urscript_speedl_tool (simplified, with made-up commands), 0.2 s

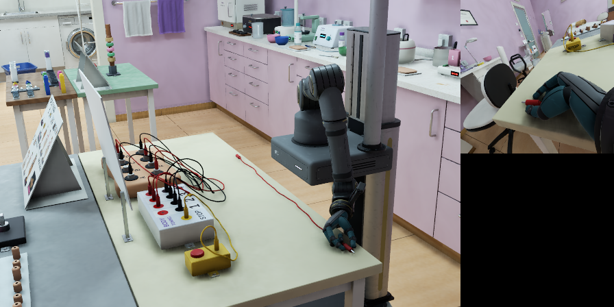R 270 686 1181, 33 41 -85, -93 0 -36, 10, tips 13 24 104, 13 55 105, 6 36 62. Base. Camera 1456, -1 34 94, 100 4 0

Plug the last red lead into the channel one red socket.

speedl(in_tool([-0.001, -0.003, 0.000, 0.01, 0.03, 0.03]), a=5)
rq_move(224)
set_thumb([0.000, 0.000, 0.000])
set_index([0.000, 0.000, 0.000])
set_middle([0.000, 0.000, 0.000])
set_base([0.000, 0.000, 0.00])
